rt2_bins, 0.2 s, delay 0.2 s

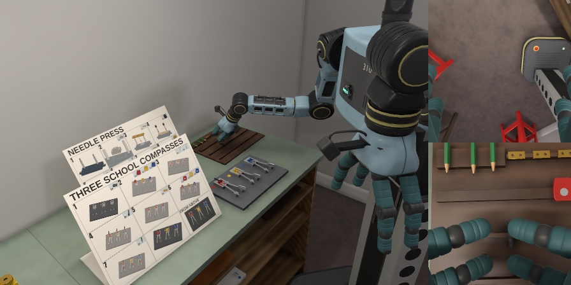R 406 -517 57, 32 -38 -87, -78 -63 0, 12, tips 19 -14 109, 19 14 109, -19 14 109, -19 -14 109. L 352 448 468, 0 0 -100, 0 -100 0, 112, tips 19 66 131, 19 -66 131, -19 -66 131, -19 66 131. Base. Camera 622 794 814, -12 -85 -51, -98 17 -5

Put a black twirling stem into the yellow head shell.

0 118 93 129 128 127 128 227 128 128 128 128 128 128 128 128 128 128 128 128 128 128 128 128 128 128 0 128 128 128 128 128 128 128 128 128 128 128 128 128 128 128
